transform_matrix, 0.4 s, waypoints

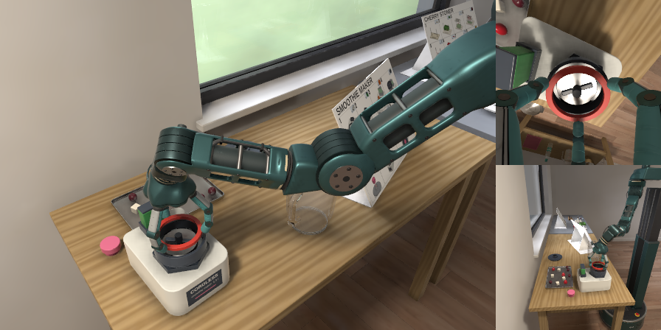R 456 401 166, 0 0 -100, -100 9 0, 92, tips 0 -57 153, 48 28 153, -44 25 153. Base. Camera -83 641 742, 63 -50 -59, -63 -77 -2
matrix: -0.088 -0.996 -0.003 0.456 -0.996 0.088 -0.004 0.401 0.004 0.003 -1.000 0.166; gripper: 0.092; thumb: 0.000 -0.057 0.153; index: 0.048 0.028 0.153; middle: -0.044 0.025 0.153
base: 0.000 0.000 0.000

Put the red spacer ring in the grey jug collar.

matrix: -0.088 -0.996 0.006 0.457 -0.996 0.088 0.004 0.401 -0.005 -0.005 -1.000 0.165; gripper: 0.078; thumb: 0.000 -0.052 0.153; index: 0.039 0.021 0.152; middle: -0.036 0.019 0.152
